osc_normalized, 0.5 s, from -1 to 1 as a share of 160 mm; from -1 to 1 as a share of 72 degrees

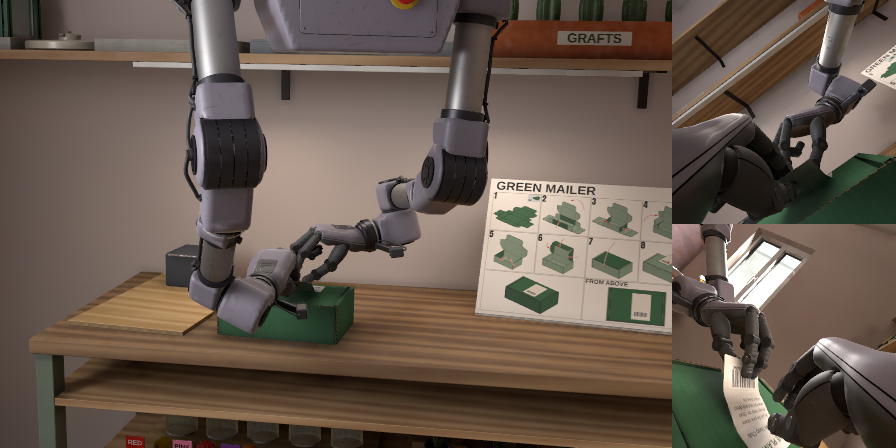R 272 13 103, 0 65 -76, -9 76 65, 13, tips 15 33 124, 22 61 126, 5 61 125, -11 40 66, -27 37 59. L 213 46 100, 75 -39 -53, -47 25 -85, 0, tips 15 -41 123, 21 -51 125, 5 -52 124, -12 -42 56, -28 -39 51. Base. Camera -1328 380 495, 95 -26 -18, -26 -97 2

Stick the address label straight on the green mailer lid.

[-0.013, 0.001, -0.104, 0.000, 0.000, 0.000, 0.72, 0.000, -0.013, 0.003, 0.000, 0.000, 0.000, 0.000, 0.000, 0.000, 0.000, 0.000, 0.000, 0.000, 0.000, 0.000, -0.008, -0.001, 0.022, 0.000, 0.000, 0.000, 1.00, -0.006, 0.067, 0.022, 0.005, -0.054, 0.017, 0.000, -0.037, 0.014, -0.001, 0.001, -0.002, -0.002, -0.002, -0.005, 0.000, 0.000, 0.000]
